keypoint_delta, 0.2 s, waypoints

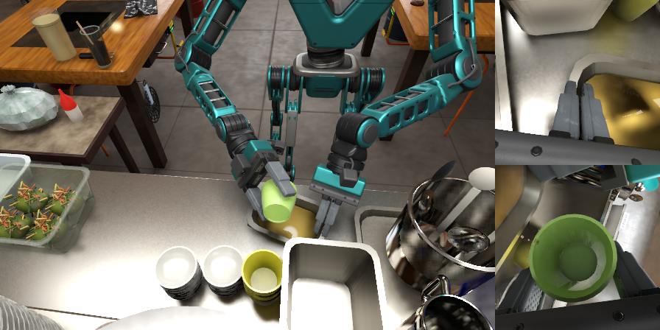R 29 486 316, 42 13 -90, 49 -86 11, 69. L 123 561 300, -30 77 -56, -89 -1 46, 6. Camera 591, -4 76 65, 100 5 0

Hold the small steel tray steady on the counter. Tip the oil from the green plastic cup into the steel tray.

R500500500502496500498504499 L499500500506501498498501502
